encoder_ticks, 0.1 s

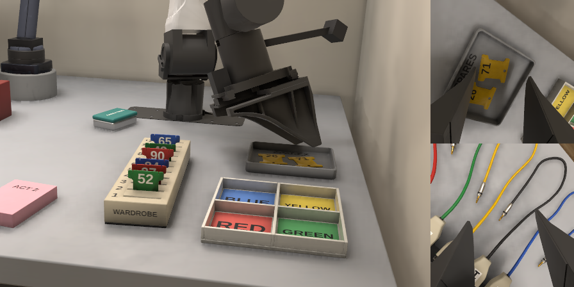R joints -31 -27 141 43 62 96, 319 -318 854, 53 23 -81, 76 -56 34, 75. L joints -26 -12 142 34 106 -97, 256 494 785, 13 37 -92, 91 32 25, 60. Camera 949 472 984, -95 -13 -30, -15 99 4
1692,1741,3653,2540,2752,3137,75,1757,1908,3659,2435,3257,950,60

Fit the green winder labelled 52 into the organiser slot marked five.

1692,1741,3653,2540,2752,3137,75,1810,1909,3581,2526,3277,994,47
